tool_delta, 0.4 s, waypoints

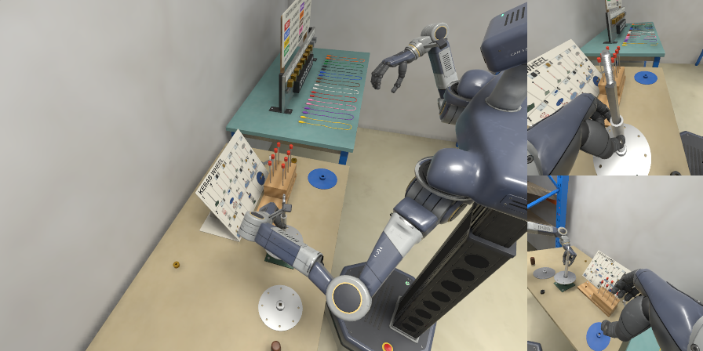R 437 520 970, -23 91 -35, -97 -26 -3, 50, tips 15 14 124, 21 80 125, 4 79 126, -12 80 122, -28 82 109. L 38 821 587, 49 86 10, 20 0 -98, 8, tips 15 -31 124, 15 -62 125, 7 -45 63, -10 -42 56, -22 -42 51. Base. Camera 1753, -3 71 71, 100 4 0

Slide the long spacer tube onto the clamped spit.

R500501500500500500499t500500500i500500501m500500500r500500500 L500500498500500500503t500502500i500497500m500500500r500500500l500500500 B500500500
